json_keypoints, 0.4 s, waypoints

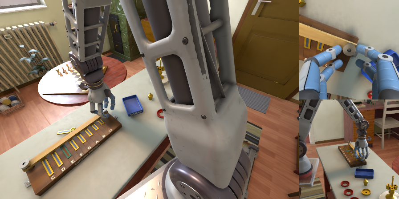R 739 122 67, -1 0 -100, 64 -77 0, 30, tips 18 -23 147, 18 23 147, -18 23 147, -18 -24 147. Base. Camera 312 147 514, 60 -37 -71, -53 -85 0
{"arm": {"points": [739.2, 121.6, 186.8, 722.6, 140.9, 66.9, 754.5, 102.6, 66.7], "thumb": [18.4, -23.2, 146.5], "index": [18.4, 22.6, 146.7], "middle": [-18.4, 22.6, 146.7], "ring": [-18.4, -23.6, 146.8]}, "base": [0.0, 0.0, 0.000]}

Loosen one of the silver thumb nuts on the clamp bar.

{"arm": {"points": [738.7, 121.4, 185.3, 729.4, 132.2, 65.4, 746.9, 111.1, 65.3], "thumb": [18.4, -12.1, 144.8], "index": [18.4, 9.0, 144.2], "middle": [-18.4, 8.7, 143.8], "ring": [-18.4, -9.4, 144.0]}, "base": [-0.1, 0.2, 0.000]}
